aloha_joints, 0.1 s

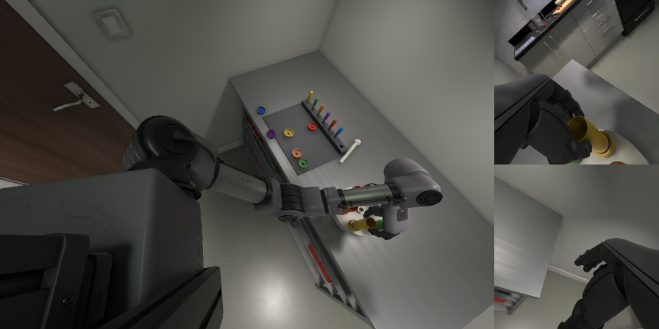R joints -9 120 130 72 -39 61, 486 -386 1226, 0 0 -100, 100 0 0, 96, tips 15 -12 123, 26 105 124, 5 106 125, -16 106 122, -40 102 103. L joints 44 -14 70 27 -104 -67, 597 46 1001, -1 -1 -100, -7 100 -1, 30, tips 15 -23 124, 22 -67 126, 5 -68 125, -12 -43 56, -28 -40 51. Torso joints 767. Base. Head 81 66. Camera 169 59 1617, 6 40 -91, 99 -15 0
[0.770, -0.248, 1.214, 0.474, -1.815, -1.175, 0.31, 0.015, -0.023, 0.124, 0.022, -0.067, 0.126, 0.005, -0.068, 0.125, -0.012, -0.043, 0.056, -0.028, -0.040, 0.051, -0.159, 2.096, 2.261, 1.263, -0.681, 1.066, 1.00, 0.015, -0.012, 0.123, 0.026, 0.105, 0.124, 0.005, 0.106, 0.125, -0.016, 0.106, 0.122, -0.040, 0.102, 0.103, 0.767, 0.000, 0.000, 0.000, 1.422, 1.153]

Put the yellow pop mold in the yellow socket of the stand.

[0.764, -0.244, 1.192, 0.476, -1.794, -1.189, 0.16, 0.016, -0.036, 0.121, 0.021, -0.060, 0.124, 0.005, -0.063, 0.123, -0.012, -0.043, 0.056, -0.027, -0.039, 0.051, -0.159, 2.096, 2.261, 1.263, -0.680, 1.066, 1.00, 0.015, -0.012, 0.123, 0.026, 0.105, 0.124, 0.005, 0.106, 0.125, -0.016, 0.106, 0.122, -0.040, 0.102, 0.103, 0.767, 0.000, 0.000, 0.000, 1.422, 1.153]
